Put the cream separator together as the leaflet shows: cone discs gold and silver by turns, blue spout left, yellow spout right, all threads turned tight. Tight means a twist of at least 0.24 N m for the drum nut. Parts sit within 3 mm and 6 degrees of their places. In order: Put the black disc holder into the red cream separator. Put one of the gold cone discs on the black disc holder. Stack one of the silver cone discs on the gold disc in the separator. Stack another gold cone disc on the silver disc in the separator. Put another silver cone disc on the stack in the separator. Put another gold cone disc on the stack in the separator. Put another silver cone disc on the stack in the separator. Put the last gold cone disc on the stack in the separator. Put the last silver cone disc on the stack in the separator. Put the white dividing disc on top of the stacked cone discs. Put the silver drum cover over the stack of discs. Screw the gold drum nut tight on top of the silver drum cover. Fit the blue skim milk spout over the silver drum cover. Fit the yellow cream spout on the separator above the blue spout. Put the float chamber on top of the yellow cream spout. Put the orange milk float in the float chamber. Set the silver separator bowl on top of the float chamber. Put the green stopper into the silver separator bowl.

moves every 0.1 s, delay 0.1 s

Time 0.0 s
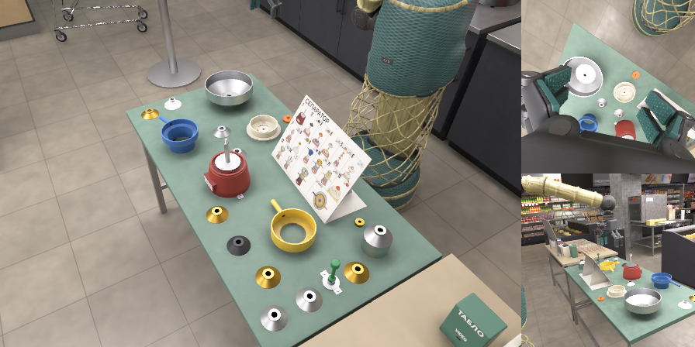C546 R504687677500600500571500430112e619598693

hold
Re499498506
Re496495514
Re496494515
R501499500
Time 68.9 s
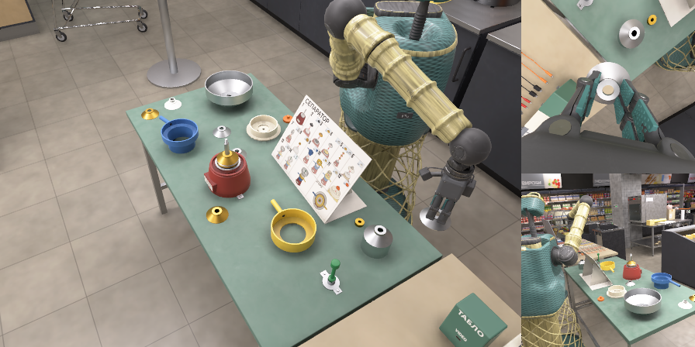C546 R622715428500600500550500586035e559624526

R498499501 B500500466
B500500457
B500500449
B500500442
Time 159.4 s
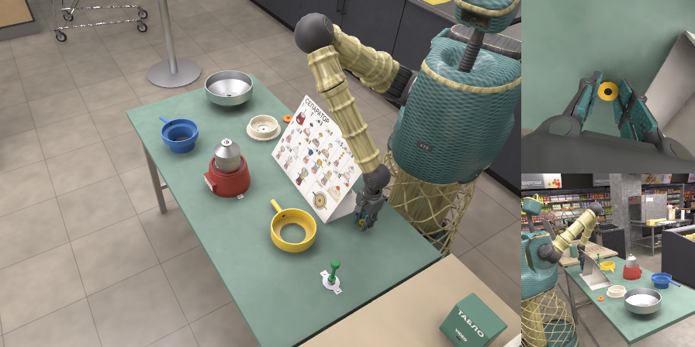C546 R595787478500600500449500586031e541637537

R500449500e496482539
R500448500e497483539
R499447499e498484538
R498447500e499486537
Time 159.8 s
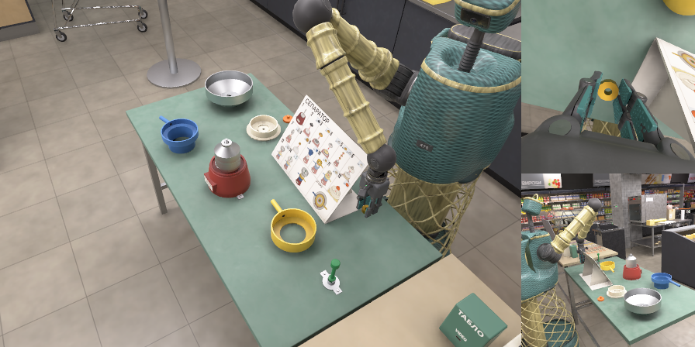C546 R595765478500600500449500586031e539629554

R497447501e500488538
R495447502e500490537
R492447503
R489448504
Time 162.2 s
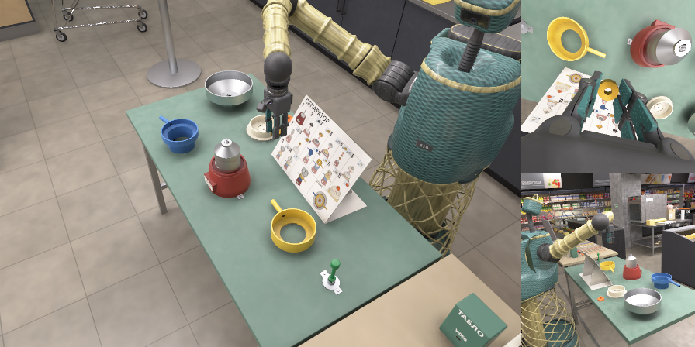C546 R510716515501600500449501586031e520662636

R454517521
R453517521
R453517521
R454517521e496519509
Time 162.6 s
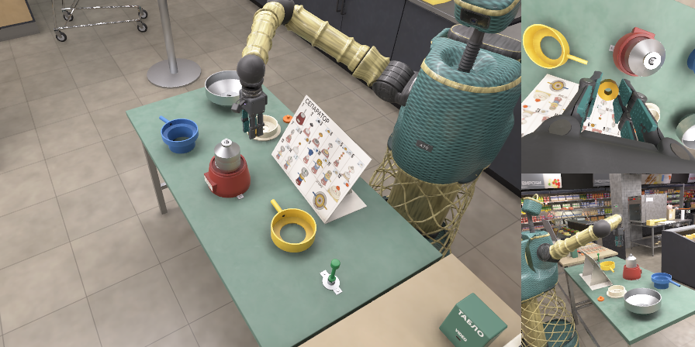C546 R490723524501600500449501586031e519671642

R456517520e496518507
R461518518e497514505
R475516512e498510503
R489512505
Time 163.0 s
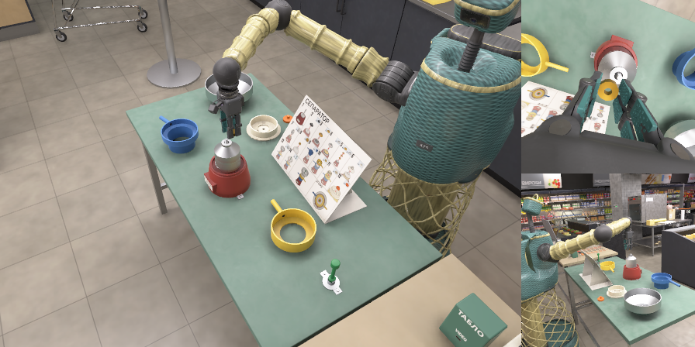C546 R473731532501600500449501586031e517677644

R496507501
R499504500
R500503500
hold
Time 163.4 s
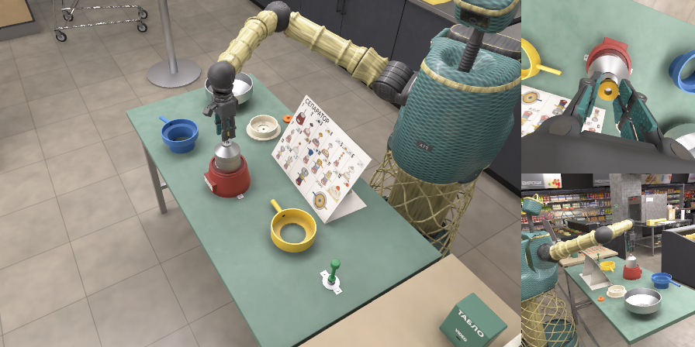C546 R471734533500600500449500586031e517678644

R500501500
R500501500
hold
hold
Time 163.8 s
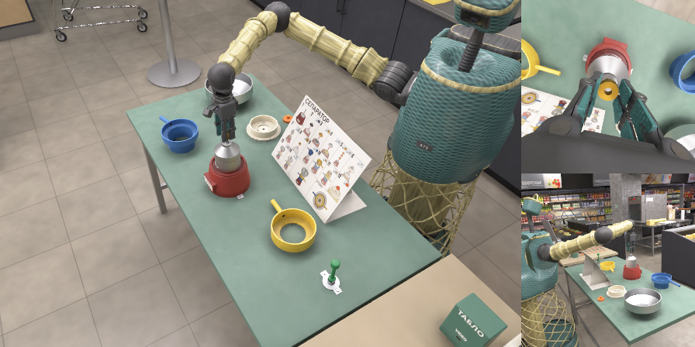C546 R470735533500600500449500586031e517678644

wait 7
R501502499
R501505499
R501507499
R501506499
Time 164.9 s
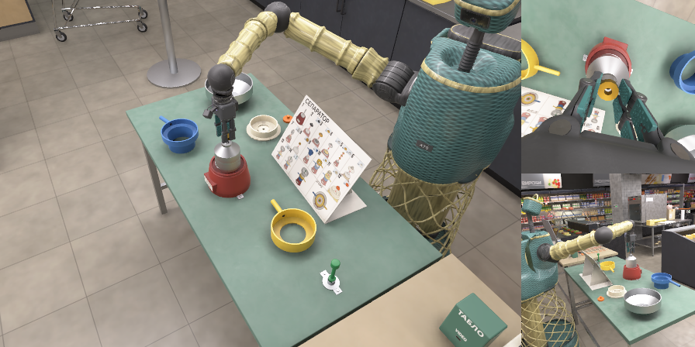C546 R470736533500600500449500586031e517678644

R501504500
R501503500
hold
hold
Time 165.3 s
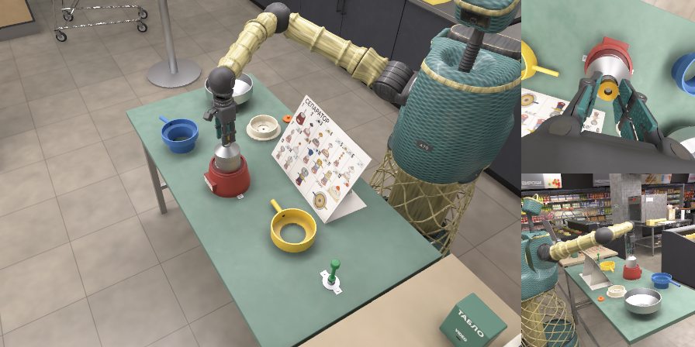C546 R470739533500600500449500586031e517679644

R501499499
hold
R501499499500504500500
R501499498500521500500
R501499498500540500500e501496499
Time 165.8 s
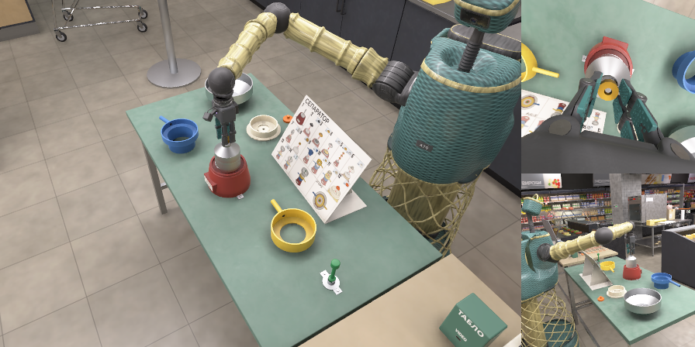C546 R470739533500600500461500592031e517678644

R501499498500550500500
R501499498500552500500
R501499498500552500500e502491498
R501499498500552500500
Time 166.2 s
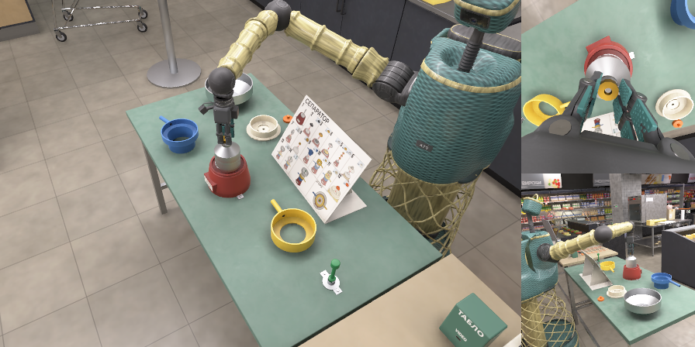C546 R470739533500600500534500594031e518675643

R501499498500553500500e502493499
R501499498500552500500
R501499498500552499500
R501499498500552499500e502490496
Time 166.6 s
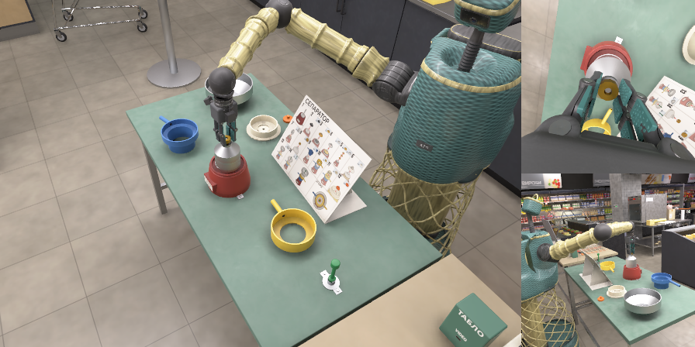C546 R470739533500600500590500544031e519671643

R501499498500552499500
R501499499500553499500e503489497
R501499499500553500500
R501499499500552499500e504487496
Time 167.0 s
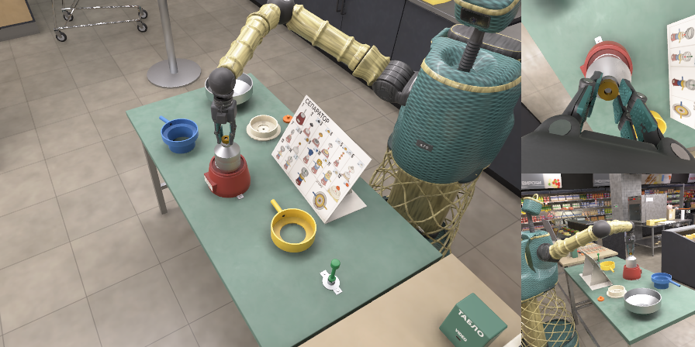C546 R470739533499600500595501468031e520667641

R501499499500552499500
R501499499500553500500e505485495
R501499499500554500500
R501499499500554499500e506483493
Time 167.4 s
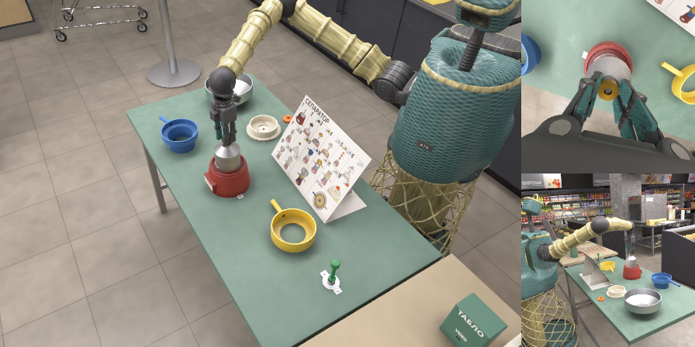C546 R470739533500600500544500410031e522660639

R501499499500554500500
R502499499500555500500e508480491
R502499498500555500500
R502499498500554500500e509478488
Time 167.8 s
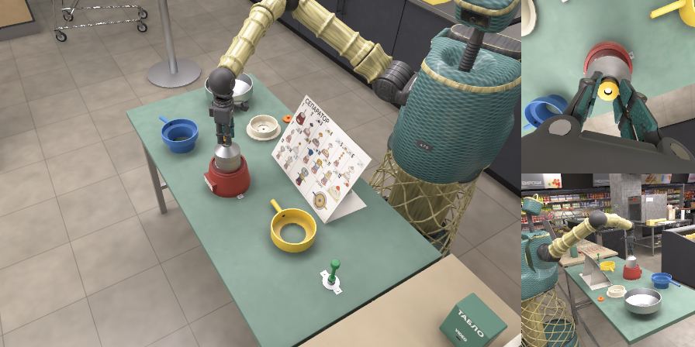C546 R470739533500600500464500407031e526651635

R502499498500554500500
R502499497500554500500e511474483
R502500497500554500500
R502500497500554500500e513473479
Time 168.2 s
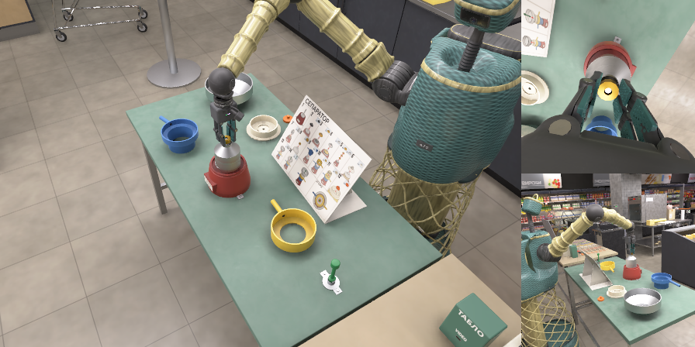C546 R470739533500600500408500461031e531640628

R502500497500546500500
R502499498500525500500
hold
hold
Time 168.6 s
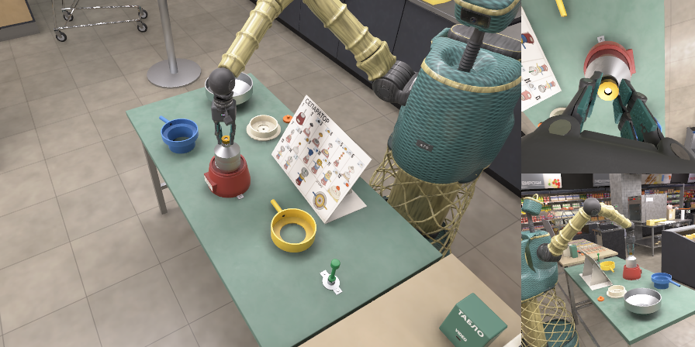C546 R470739533500600500400500503031e534633622

R501499500500500500500
hold
R501499499
hold
